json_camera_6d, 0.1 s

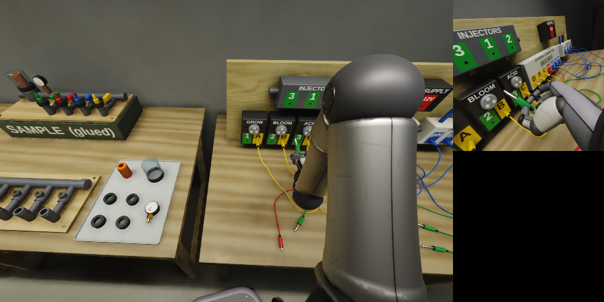R 238 8 617, -29 -39 88, 95 -23 22, 1, tips 14 31 90, 15 52 92, 5 38 52, -8 37 46. Base. Head -12 48. Camera 602, 0 -67 -74
{"arm": {"position": [0.238, 0.008, 0.617], "rotation": [-0.117, -0.894, -0.433, 0.949, -0.228, 0.216], "gripper": 0.001, "thumb": [0.014, 0.031, 0.090], "index": [0.015, 0.052, 0.092], "middle": [0.005, 0.038, 0.052], "ring": [-0.008, 0.037, 0.046]}, "base": [0.000, 0.000, 0.000], "head": [-0.209, 0.836]}

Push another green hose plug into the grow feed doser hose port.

{"arm": {"position": [0.168, 0.023, 0.631], "rotation": [-0.077, -0.959, -0.272, 0.986, -0.114, 0.124], "gripper": 0.000, "thumb": [0.016, 0.042, 0.084], "index": [0.017, 0.040, 0.085], "middle": [0.005, 0.038, 0.052], "ring": [-0.008, 0.037, 0.046]}, "base": [0.000, 0.000, 0.000], "head": [-0.208, 0.836]}
